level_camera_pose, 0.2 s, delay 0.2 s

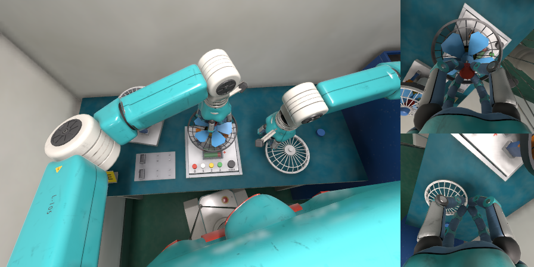R 213 553 213, 0 100 4, 13 -4 99, 11, tips 0 -15 121, 10 0 120, 0 10 121, -10 0 120. L 30 506 245, 0 100 0, 98 0 -20, 18, tips 0 16 122, 16 0 121, 0 -16 121, -15 0 121. Base. Camera 694, -2 93 38, 100 2 0
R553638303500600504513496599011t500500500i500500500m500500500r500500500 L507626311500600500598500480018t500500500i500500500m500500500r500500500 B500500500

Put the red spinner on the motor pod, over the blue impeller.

R567644301500600501518499598019t500498502i506500503m500506503r494500503 L507628311500600500598500480003t500476484i467500475m500533475r531500477
